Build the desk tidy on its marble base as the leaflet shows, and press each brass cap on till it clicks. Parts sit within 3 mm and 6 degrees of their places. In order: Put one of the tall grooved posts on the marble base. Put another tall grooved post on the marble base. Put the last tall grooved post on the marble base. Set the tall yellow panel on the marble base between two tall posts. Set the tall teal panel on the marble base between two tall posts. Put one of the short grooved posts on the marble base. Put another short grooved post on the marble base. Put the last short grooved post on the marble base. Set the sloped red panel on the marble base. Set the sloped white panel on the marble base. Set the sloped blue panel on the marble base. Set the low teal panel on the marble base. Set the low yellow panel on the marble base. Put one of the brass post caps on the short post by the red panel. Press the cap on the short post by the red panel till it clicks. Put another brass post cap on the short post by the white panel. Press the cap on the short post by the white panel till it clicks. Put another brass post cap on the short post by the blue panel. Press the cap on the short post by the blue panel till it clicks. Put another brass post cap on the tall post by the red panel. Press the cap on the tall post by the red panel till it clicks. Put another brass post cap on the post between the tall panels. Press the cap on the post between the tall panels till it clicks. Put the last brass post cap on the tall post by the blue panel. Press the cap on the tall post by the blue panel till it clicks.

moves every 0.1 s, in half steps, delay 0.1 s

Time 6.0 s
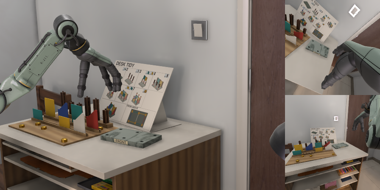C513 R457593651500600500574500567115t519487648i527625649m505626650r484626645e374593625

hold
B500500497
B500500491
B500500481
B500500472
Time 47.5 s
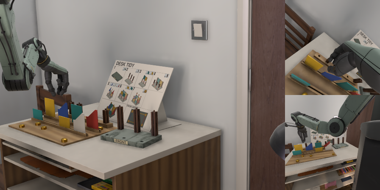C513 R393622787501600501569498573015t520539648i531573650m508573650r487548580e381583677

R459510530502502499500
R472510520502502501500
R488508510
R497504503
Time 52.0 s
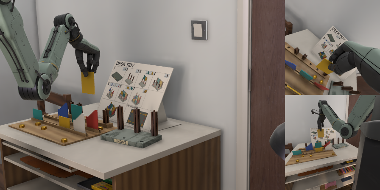C513 R440594753502600501564498577000t519546648i531564650m508565649r487551567e400591663

R581498440498498501500
R583500439498496501500
R584504437
R582504437499498498500
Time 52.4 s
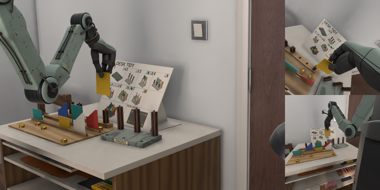C513 R458594739501600501562498578000t519546648i531564650m508565649r487551567e408592656

R580504438499498498500
R582504437499498498500
R586504436499498498500
R584504437500498500500
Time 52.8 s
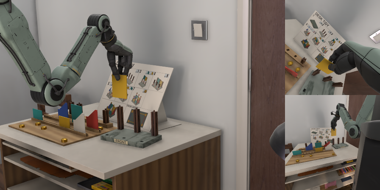C513 R476595725502600501561498580000t519546648i531564650m508565649r487551567e415593650

R579504440500498500500
R573510444499498498500
R565516450499498498500
R550520463
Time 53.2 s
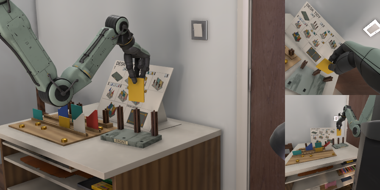C513 R493597712502600501559498581000t519546648i531564650m508565649r487551567e422592644

R533520476500498500500
R516518489
R505514496
R499508498
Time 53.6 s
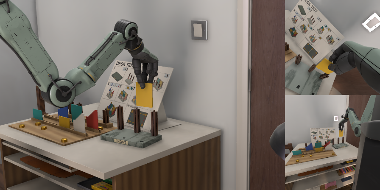C513 R500601708502600501558498581000t519546648i531564650m508565649r487551567e425592641

hold
hold
hold
hold
R499504502501502498500
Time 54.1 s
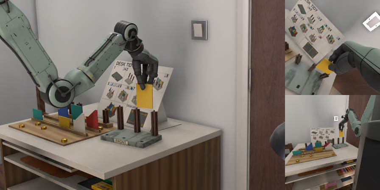C513 R500602707502600501558498581000t519546648i531564650m508565649r487551567e424592641

R498508501503504495500
R498514501503504497500
R498516501503504497500
R500516500
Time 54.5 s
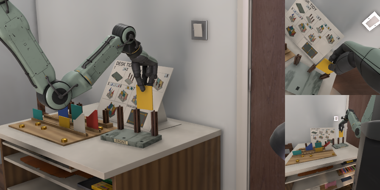C513 R499604708504600503560495580000t519546648i531564650m508565649r487551567e422593640

R500512500
hold
hold
hold
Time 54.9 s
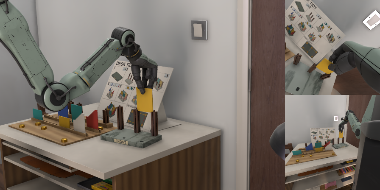C513 R499606708505600504561494579000t519546648i531564650m508565649r487551567e420594639

R500510500
R500524500
R499542498
R499556498
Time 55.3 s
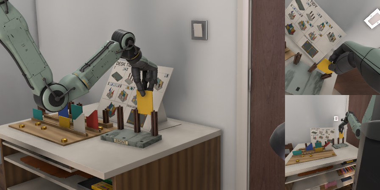C513 R499609708505600504560494579000t519546648i531564650m508565649r487551567e419595638

R499564498
R500564500
R500558500
R500548500
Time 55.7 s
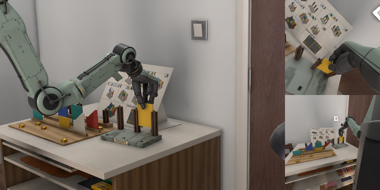C513 R499623708505600503561494579000t519546648i531564650m508565649r487551567e415597635

R500532500
R499518498t502510497i499495498m500496498
Rt501503499i500498499m500498499
R500500500t500499500i500501500m500501500
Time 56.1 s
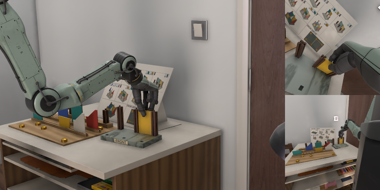C513 R500630708505600504561494579000t520546648i531564650m508565649r487551567e413598634

hold
Rt500499500i500501500m500501500
Ri500501500m500501500
Rt500497500i500503500m500503500
Rt500496500i500504500m500504500
Ri500504500m500504500r500499502
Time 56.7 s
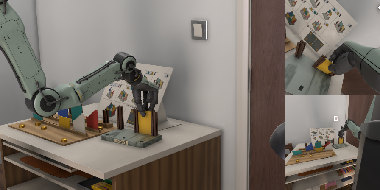C513 R500630708505600504561494579004t519544648i531567650m508567650r487551567e413598634

Rt500499500i500504500m500503500r500498506
Rr500499506
Rm500501500r500499507
Rt500499500r500499506
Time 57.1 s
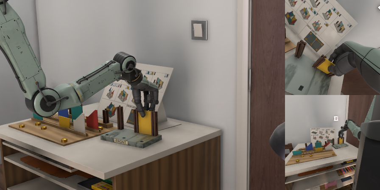C513 R500630708505600504561494579012t519541648i531572650m508571650r487550572e413598634

Rr500499505
Rr500499503
R500498500t500499500i500501500m500502500r500500502
R500490500
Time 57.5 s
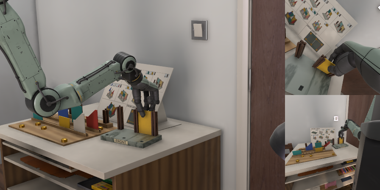C513 R500630708505600504561494579013t519540648i531572650m508572650r487548579e413598634

R498478501m500501500
R493466504
R486458508
R470452519
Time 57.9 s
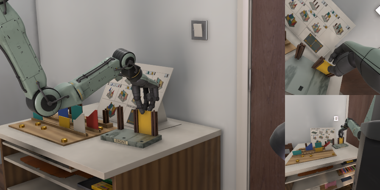C513 R499626708505600504561494579015t519539648i531573650m508573650r487549580e414598634

R451454531499502502500
R431464542499504502500
R417476551499504502500
R413484554501504502500
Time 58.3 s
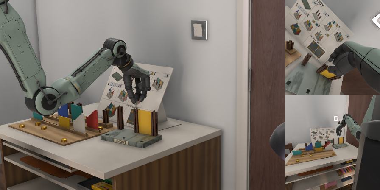C513 R489616714505600503562495578015t519539648i531573650m508573650r487549580e411598637

R415488553501504502500
R413490554499504502500
R410494557
R410500557499504502500
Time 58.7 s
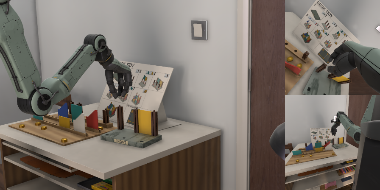C513 R469613726504600502565496576015t519539648i531573650m508573650r487549580e404599640

R410508557
R413516554501504502500
R417522551501504502500
R417524551501504502500
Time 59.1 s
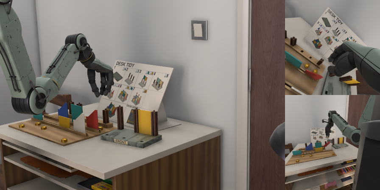C513 R450614738503600502567497574015t519539648i531573650m508573650r487549580e398599644

R413524554501504502500
R419526552
R428526545501502502500
R445522534
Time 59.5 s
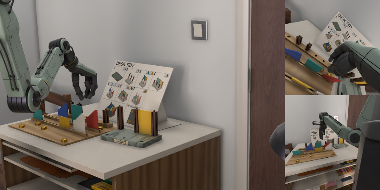C513 R431620750502600501569497572015t519539648i531573650m508573650r487549580e393598648

R463518523501502502500
R480514512
R493510504
hold
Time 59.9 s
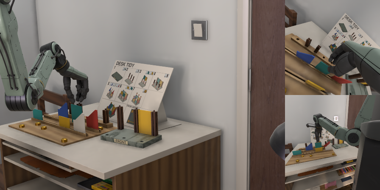C513 R422624755502600501570498571015t519539648i531573650m508573650r487549580e390597650

hold
hold
hold
hold
R499510498
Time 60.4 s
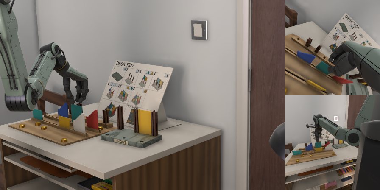C513 R422625755501600501570498571015t519539648i531573650m508573650r487549580e390597650

R499520498
R501528498
R502530499t500501500i500498500m500499500
R500526500500498500500t500504500i500495500m500496500
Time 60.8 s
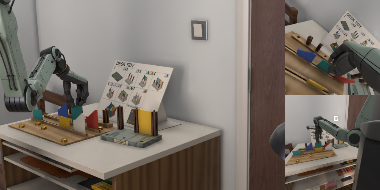C513 R422629755501600501570498571015t519539648i531573650m508573650r487549580e390598649

R500516500i500495500m500496500
R500506500500500500500t500504500i500495500m500496500
Rt500504500i500495500m500496500
R500500500t500504500i500495500m500496500
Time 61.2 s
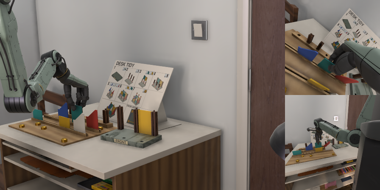C513 R422632755501600501570498572005t519543648i531567650m508569650r487549580e390598648

Rt500504500i500495500m500495500
Rt500499500i500499499m500495500
Rt500504498i499497498m500499499
Rt501511497i498495498m500498498r500500497
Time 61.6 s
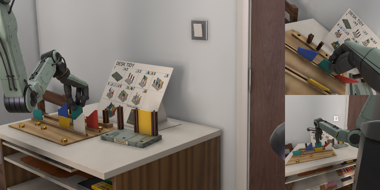C513 R422632755501600501570498572001t519543649i531564650m508564650r487549580e390598648

Rt502517494i498493497m500497497r500500496
R500498500i498492497m500495497
R499488498i498491497m499494497r500500497
R500476500r500500497
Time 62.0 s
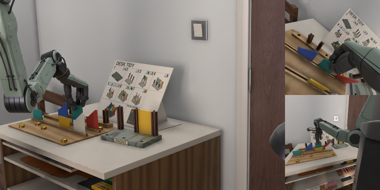C513 R422632755501600501570498572000t520547648i531565650m509565649r487549576e390598648

R500460500r500500497
R504444499r500500497
R512430492r500501497
R525426485498498501500
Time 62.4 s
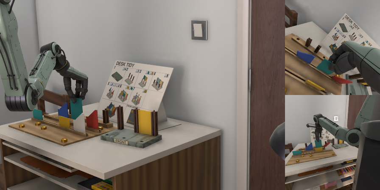C513 R422622755501600501570498572000t519546648i531564650m508565649r487549572e390597650

R543430475498496501500r500501497
R559438467500494500500
R573444458500494500500
R581448454498494501500r500501498
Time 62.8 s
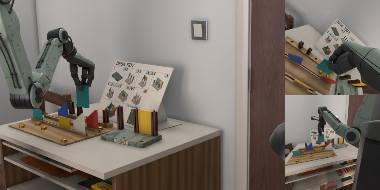C513 R433607749501600501567498574000t519546648i530564650m508565649r487550569e394596653

R582456454498494501500
R581464454499494498500
R582472452499494498500
R585480449500494500500
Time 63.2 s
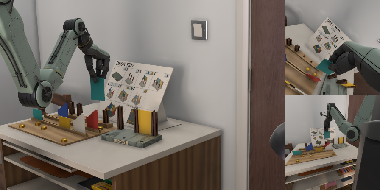C513 R451598739501600501564498577000t519546648i530564650m508565649r487551567e403595652

R591488447500494500500
R591496447499496498500
R584506451498496499500
R571514459498496501500
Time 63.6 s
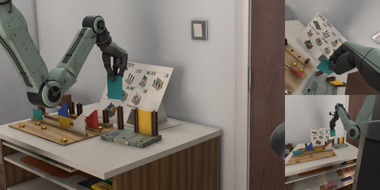C513 R471596727502600501560498580000t519546648i530564650m508565649r487551567e412594649

R552518471500496500500
R534518480
R516518489
R505516496499500498500
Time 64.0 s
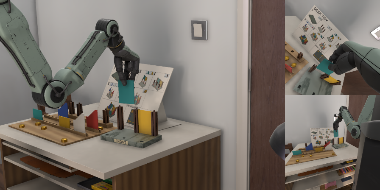C513 R481600721501600501558499581000t519546648i530564650m508565649r487551567e416594646

hold
hold
R500500500
hold
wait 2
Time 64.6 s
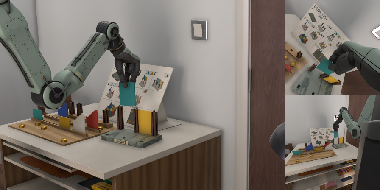C513 R481602721502600501558498581000t519546648i530564650m508565649r487551567e416594645

R499504498506504500500
R499508498513506501500
R499512498510506499500
R499514498506504500500
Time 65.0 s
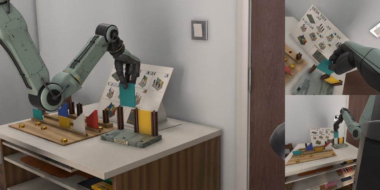C513 R481603721502600506560494579000t519546648i530564650m508565649r487551567e414595643

R500514500
R500512500502500499500
R500508500
hold
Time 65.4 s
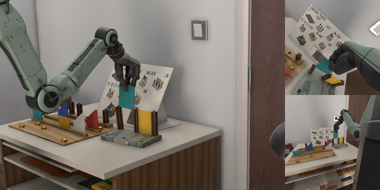C513 R481605721502600508561492579000t519547648i530564650m508565649r487551567e412597641

hold
R500502500
R500498500
R500492500
R500488500
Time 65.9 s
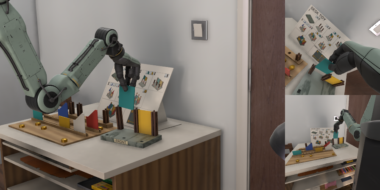C513 R481605721502600508561492579000t519547648i531564650m508565649r487551567e412597641

R500488500
R500492500t501514496r500501500
R500494500
hold
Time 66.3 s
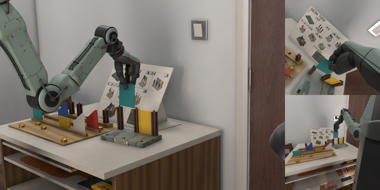C513 R481603721502600508561492579000t519546648i531564650m508565649r487551567e413596641

hold
hold
hold
R498500501497502497500
R498502501494502493500
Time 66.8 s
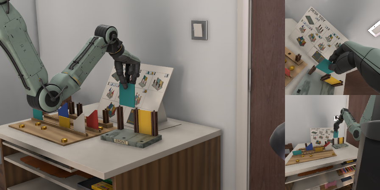C513 R481603721502600508561492578000t519547648i531564650m508565649r487552567e413596642

R496508501494502493500
R498514501496502495500
R499514498
R500510500
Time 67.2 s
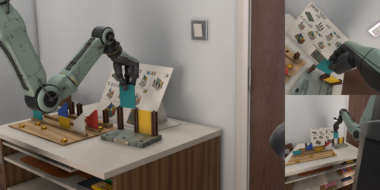C513 R481605721507600504562492578000t519547648i531564650m508565649r487552567e411597642

R500504500
R500502500
hold
hold
hold
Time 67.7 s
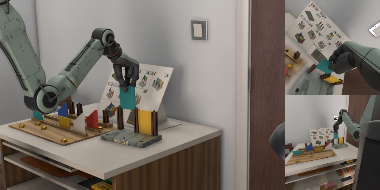C513 R481606721507600504562492578000t519547648i531564650m508565649r487552567e411597641

R500510500
R500522500
R500540500
R500556500
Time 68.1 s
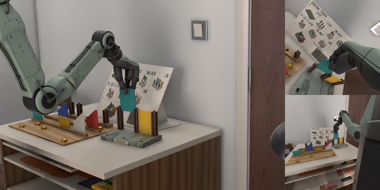C513 R481609721507600504562492578000t519547648i531564650m508565649r487552567e410597640

R499564498
R500564500500500500500
R498560501
R498548501
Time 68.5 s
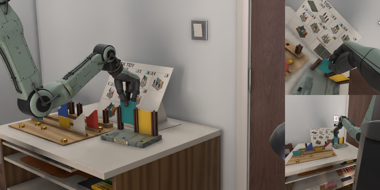C513 R481622721506600504562493578000t519547648i531564650m508565649r487552567e406599637

R499530498500500500500
R499516498t501510497i499494498m500495498
R500506500t500503499i500498499m500498499
Rt500499500i500501500m500501500
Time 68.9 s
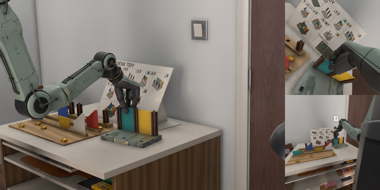C513 R481629721506600504562493578000t519546648i531564650m508565650r487552567e404600635

hold
Rt500499500m500501500
Ri500501500m500501500
Rt500497500i500503500m500503500
Rt500495500i500507500m500505500r500499503
Rt501496500r500499506
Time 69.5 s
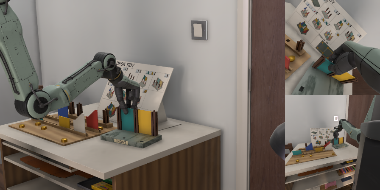C513 R481629721506600504562493578005t519543649i531567650m508569650r487552567e404600635

Rr500499506
Rr500499507
Rr500499506
Rr500498505
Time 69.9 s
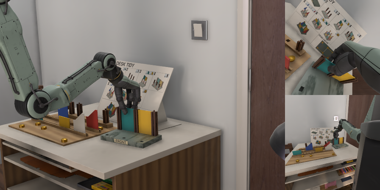C513 R481629721506600504562493578013t519540649i531573651m508572650r487550575e404600635

hold
Ri500499499r500499502
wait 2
R500490500t500497500i500504500m500504500
R500478500t500493500i500507500m500507500
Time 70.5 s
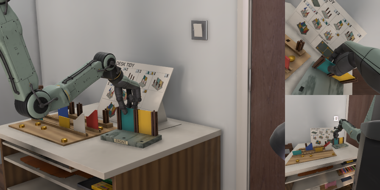C513 R481629721506600504562493578012t520540649i531572650m508572650r487548580e404600635

R495464505t500492500i500508500m500508500
R489454512
R476450526499502502500
R464450541
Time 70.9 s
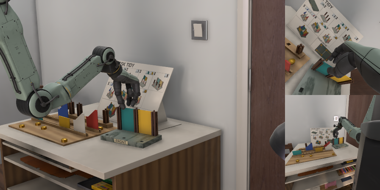C513 R480622722506600504562493578028t519533649i531579650m508580650r487548580e405599637

R453466555497502503500
R447488561497504505500
R442510566497504505500
R440526567497504505500
